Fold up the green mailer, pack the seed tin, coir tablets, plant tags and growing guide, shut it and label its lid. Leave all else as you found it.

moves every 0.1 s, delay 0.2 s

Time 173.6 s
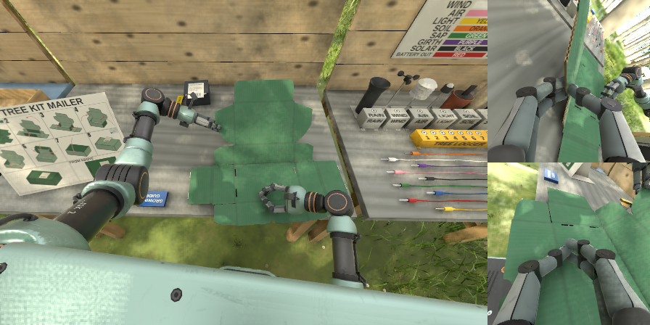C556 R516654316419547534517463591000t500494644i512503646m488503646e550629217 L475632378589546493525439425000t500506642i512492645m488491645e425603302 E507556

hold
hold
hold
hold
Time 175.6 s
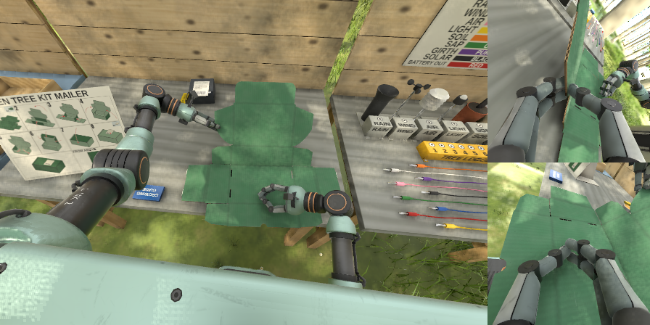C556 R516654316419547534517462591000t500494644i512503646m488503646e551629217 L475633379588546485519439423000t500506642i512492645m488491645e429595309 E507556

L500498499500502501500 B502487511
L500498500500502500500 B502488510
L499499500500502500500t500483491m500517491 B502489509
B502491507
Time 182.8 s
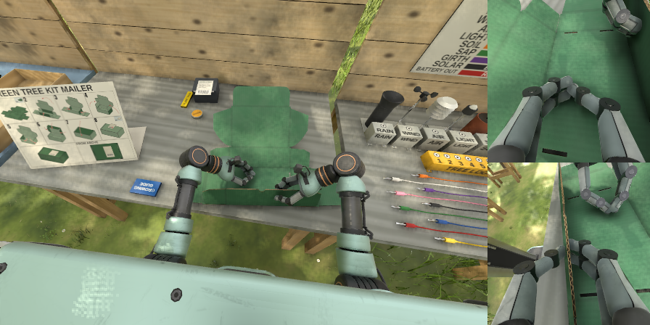C556 R528651317425565492511523597000t500489644i512504644m488503644e561629242 L505659341575565511502515401000t500506644i512498646m488496644e449629256 E507556

Lm500503501
R495495501503500501500t500517492i500487494m500495498 Lt500499500m500504501
R495494499506500500500t500506498i500495498m500498499
R495492496509500500500t500499500i500501500m500501500
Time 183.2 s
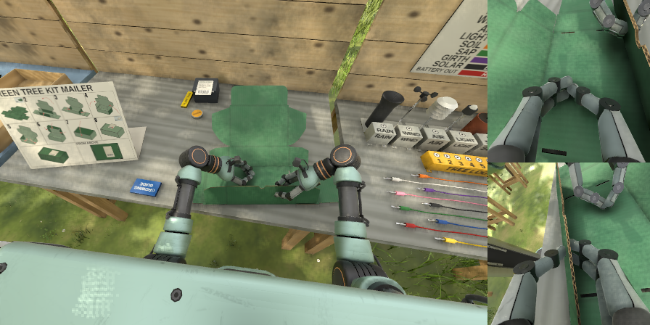C556 R529652320424564488511531594000t500489644i512504644m488504644e561627250 L505659341575565511502515401000t500506644i512498646m488494645e449629256 E507556

R495491492511500500500t500498500i500502500m500502500 Lm500504500
R497492487512500499500t500498500i500504500m500503500
R498493485512500499500t500497499i500505500m500504500
R498494485513500499500t500490499i500514501m500513501 Lm500504500
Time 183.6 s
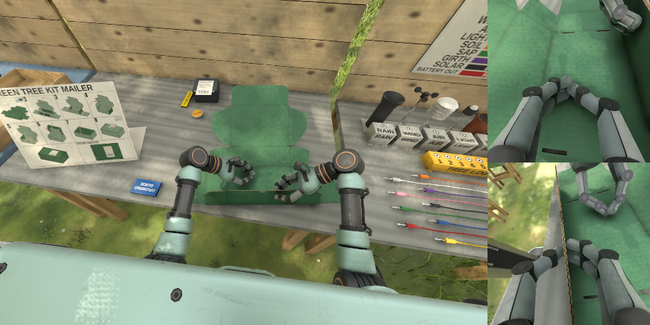C556 R528649317425566496511519597003t500485645i512505645m488505644e561628244 L505659340576564511502515401000t500506644i512497646m488494646e450629256 E507556

R498496485512500499500t500489500i500513502m500513502 Lt500499500
R498497485512500499500t500490500i500511502m500511502
R499498485512500500500t500494500
R500498485511500500500t500498500
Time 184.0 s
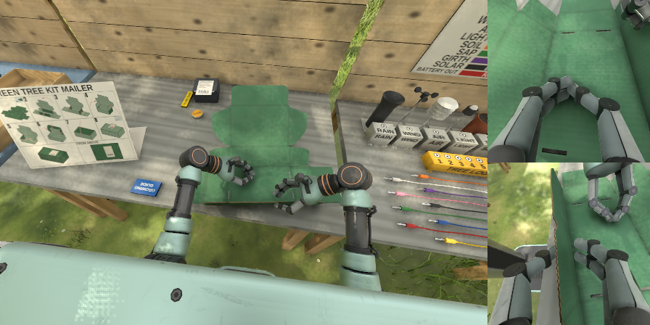C556 R527647311426567508512501599026t500475645i512518646m488517646e560630233 L505659341576564511502515401000t500506644i512497646m488494646e450629256 E507556

R506492485507500500500t500502500m500502500
R513483486504500500500t500505500i500501500 Lt500499500
R522474485500500500500t500505500
R525470486
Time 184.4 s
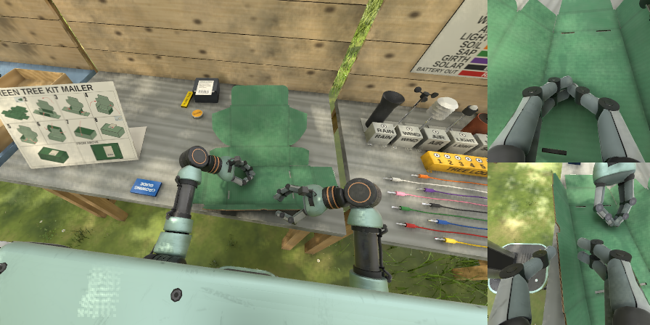C556 R528645305427566516512488599032t500472645i512521647m488521646e563630221 L505659341576564511502515401000t500506644i512497646m488494646e450629256 E507556

R517480491498499500500
R506492497
hold
hold
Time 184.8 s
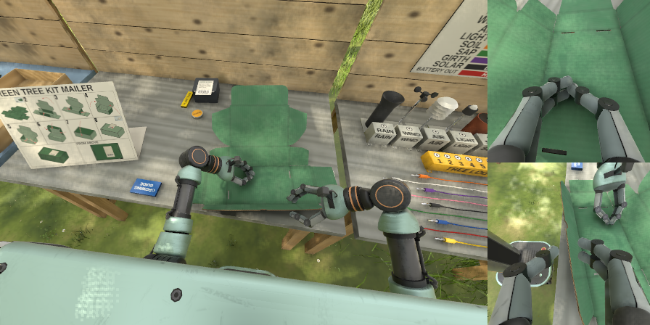C556 R536636300427567515511489599029t500476645i512522647m488522646e583625217 L505659341575565511502515401000t500506645i512497646m488494646e449629256 E507556

hold
R500500500
R500500501
hold
hold
R500500501
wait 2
R499500500500501500500 B500499501
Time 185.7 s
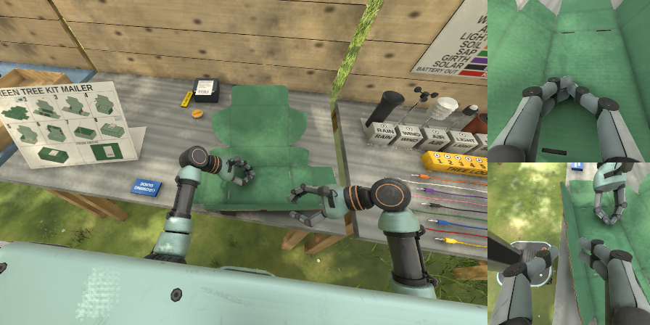C556 R536636300427567515511490599029t500476645i512522647m488522646e583625218 L505659341576565511502515401000t500506645i512497646m488494646e450629256 E507556

R498500499 B500497503
R498500498500501500500 L498513495496501502500 B501495505
R497500498500502500500 L498514494496502502500 B501492507
R496500498 L497514494497503502500i500501499 B502490510
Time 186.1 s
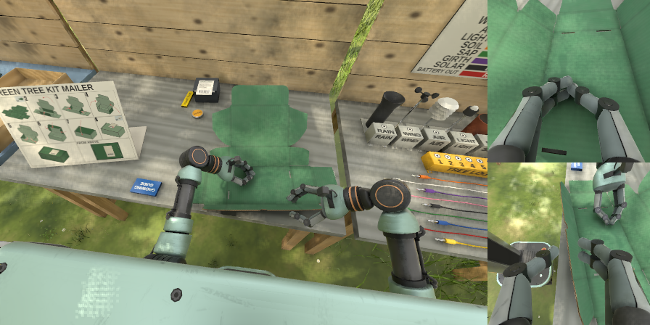C556 R536636300427567516512489599029t500476645i512522647m488522646e583625217 L505659341576564511502515401000t500506645i512497646m488494646e450629256 E507556

R495500497500502500500 L497514494497503501500 B502488512
R494500496500503500500 L497514494497503501500 B502487514
R493500496500503500500 L497514494497504502500 B502485515
R492499496500503500500 L496513494497504502500 B503484516
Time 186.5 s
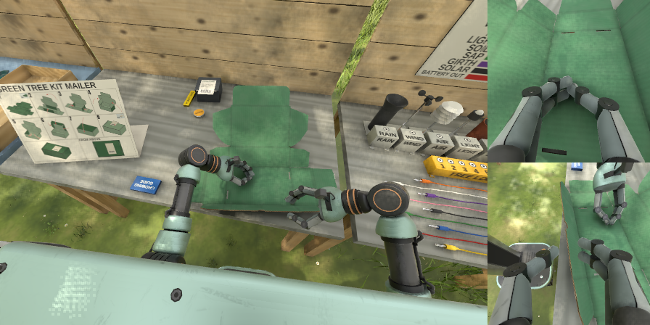C556 R534636299428567518515489598029t500476645i512522647m488522646e580625215 L504659340576564509499515401000t500506645i512497646m488494646e448629257 E507556

R493500496500503500500 L496514494496503502500 B503484516
R493500496500503500500 L497514495496503501500 B503485516
R493500497500503500500 L496514495497503501500 B502486515
R494500497500503500500 L496513494497503502500 B502487513
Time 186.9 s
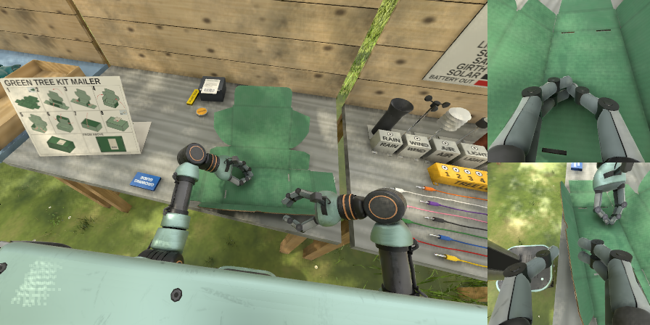C556 R531636297429567521519489598029t500476645i512522647m488522646e574626211 L503659340576565505494515401000t500506645i512497646m488494646e447628259 E507556

R494500497500502500500 L496513494497503502500 B502488511
R495499498500502500500 B502490510
R497500499 L498514495496502501500 B501493507
R497500499499501500500 B500496505
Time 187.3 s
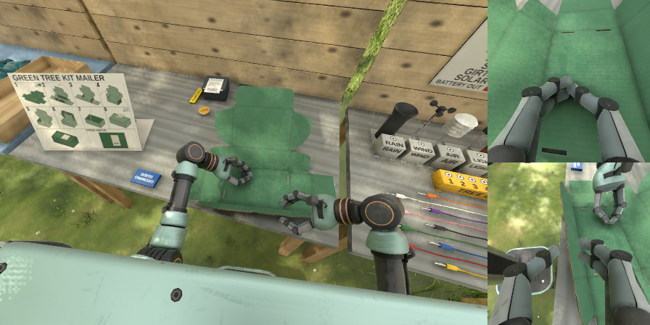C556 R528636296429566524523489597029t500476645i512522647m488522646e569627208 L502659340576565502490515402000t500506645i512497646m488494646e446628260 E507556

L498513495
L498513495497500502500
hold
hold
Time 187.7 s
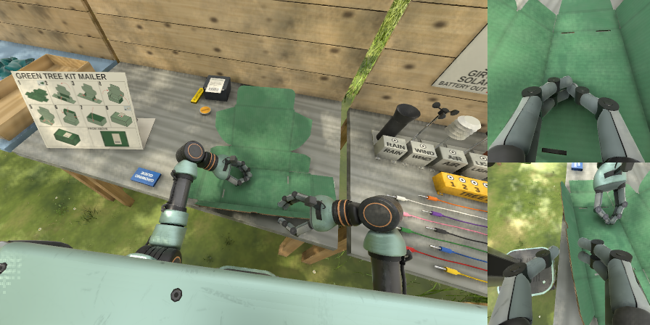C556 R527636295430567525524490597029t500476645i512522647m488522646e567627208 L502659339576565501489514402000t500506645i512497646m488494646e446628261 E507556

L500507501500500500500
L500513500
L499515499m500504500
hold
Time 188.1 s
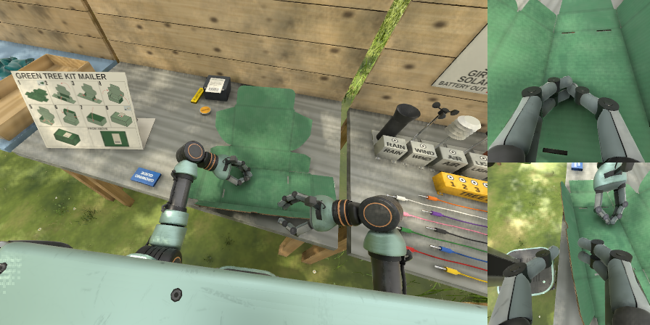C556 R527636295430567524524490597029t500476645i512522647m488522646e567627208 L502659340577564502489516402000t500506645i512497646m488496645e446628261 E507556

hold
hold
R522504510503492491500t500503500i500496500m500496500 Lt500498499
R545507520506483482500t500504500i500495500
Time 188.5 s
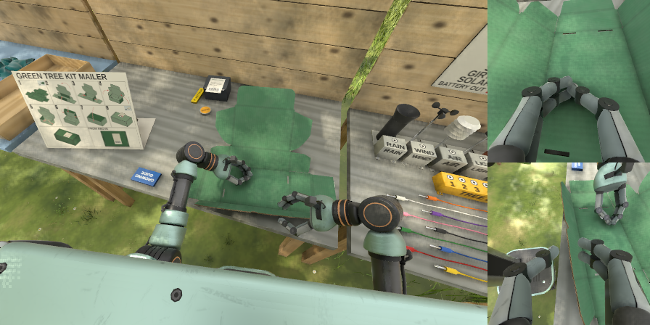C556 R528636295430567525524490597029t500476645i512522647m488522646e567627208 L503659341577564503489517402000t500506645i512497646m488497645e446628261 E507556

R560504526507480477500i500495500m500496500
R561498526506483479500t500504501i500495500m500496501
R561491524505486480500t500504501i500495500m500496501
R559488521504488481500t500504500i500495500m500495500 L498514496
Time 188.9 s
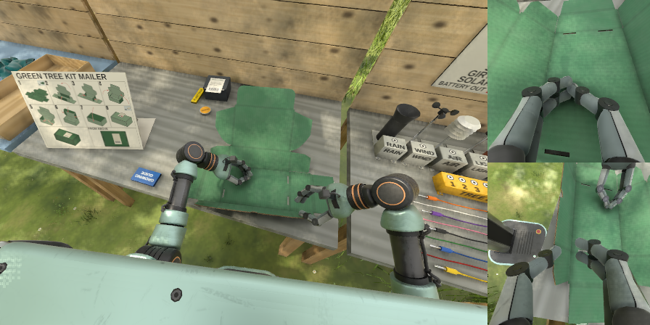C556 R546638302443581516499480598020t500480645i512517647m488518646e584625219 L502659340577564503490517402000t500506645i512497646m488498644e445628261 E507556

R556490514502491482500t500506500i500495500m500494500
R552497504501493483500t500505500i500495500m500494500
R543511487501494484500t500505500i500494500m500494500
R533523474501493486500t500505500i500494500m500494500
